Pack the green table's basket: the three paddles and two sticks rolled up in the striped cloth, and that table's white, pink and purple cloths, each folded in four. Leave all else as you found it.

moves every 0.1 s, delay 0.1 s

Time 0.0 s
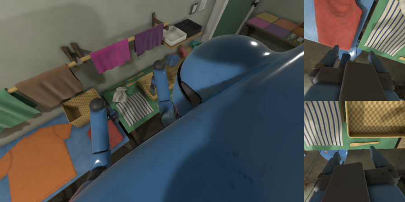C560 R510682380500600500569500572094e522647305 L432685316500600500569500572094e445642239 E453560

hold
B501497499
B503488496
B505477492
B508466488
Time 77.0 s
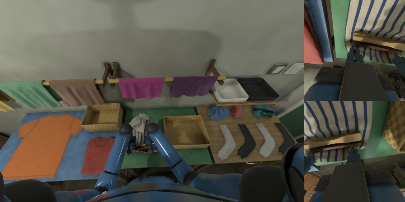C552 R500713309501597477600500504002e543653255 L462713308501598478600500504007e444654243 E497552

R500502508491500499500 L500501508490500500500
R499502508491500499500 L500502508491500500500
R499501508491500500500 L500502508491500499500
R500502508492500500500 L499502507491500499500
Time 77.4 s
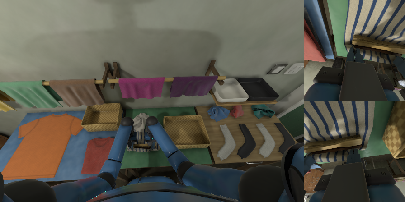C552 R500714312502593463600500504002e538650265 L462714312501593463600500503007e446652255 E497552

R500502508492500499500 L499502507492500500500
R500502506493500499500 L500502506494500500500
R499501505495500500500 L500501505495500500500
hold
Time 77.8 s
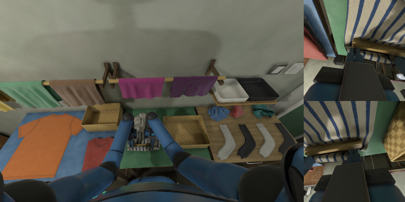C552 R500715316502587451600500504002e534646275 L462715315502588452600500504007e448650265 E497552

L500500501
hold
hold
hold
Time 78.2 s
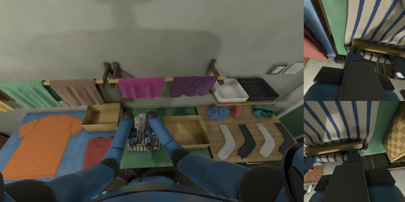C552 R500715316502586450600500504002e534645277 L462715316502587450600500504007e448649268 E497552

hold
R500499501501500500500 L500498500501500500500
R500497501502500500500 L500496500502500500500
R500495501503500500500 L500495501504500500500
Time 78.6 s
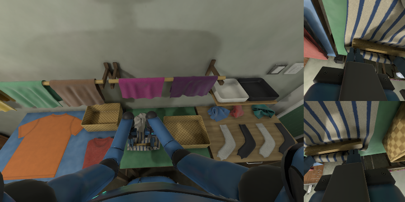C552 R500715316502587450600500504002e534646276 L462715316502587450600500504007e448649267 E497552

R500494500504500500500 L500495501504500500500
R500494501505500501500 L500494501504500500500
R500495502505500501500 L500494501505500500500
R501495502504500500500 L500495502505500500500
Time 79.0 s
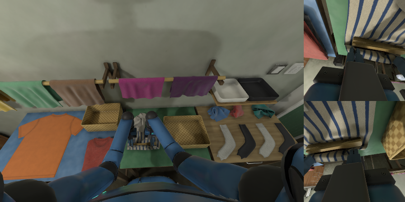C552 R500712317502590456600500504002e535647273 L462713317502590456600500504007e447650264 E497552

R500495501504500500500 L500495502504500500500
R500496501503500500500 L500495501503500500500
R500497501502500500500 L500497500
L500499500501500500500
